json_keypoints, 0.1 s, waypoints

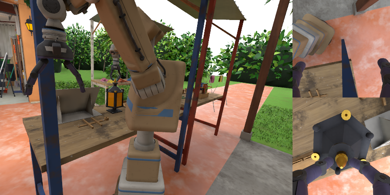R 309 -648 329, 0 0 -100, 94 35 0, 27, tips 0 -22 145, 0 22 146. L 315 283 406, 0 0 -100, 82 57 0, 126, tips 0 75 146, 0 -74 147. Base. Camera 48 732 515, -4 -97 -24, -100 2 9
{"right": {"points": [308.3, -648.0, 449.5, 286.6, -656.6, 329.5, 330.5, -640.3, 329.5], "thumb": [0.0, -21.9, 145.4], "index": [0.0, 21.6, 146.1]}, "left": {"points": [315.2, 282.7, 526.5, 375.3, 324.7, 406.6, 255.6, 240.9, 406.3], "thumb": [0.0, 75.0, 146.2], "index": [0.0, -74.0, 146.6]}, "base": [0.0, 0.0, 0.000]}

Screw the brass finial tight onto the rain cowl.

{"right": {"points": [308.1, -647.4, 464.2, 285.0, -656.6, 344.2, 331.3, -639.3, 344.2], "index": [0.0, 22.6, 146.1]}, "left": {"points": [316.2, 282.5, 526.3, 375.6, 324.7, 406.2, 255.6, 241.4, 406.4], "thumb": [0.0, 76.0, 145.7]}}
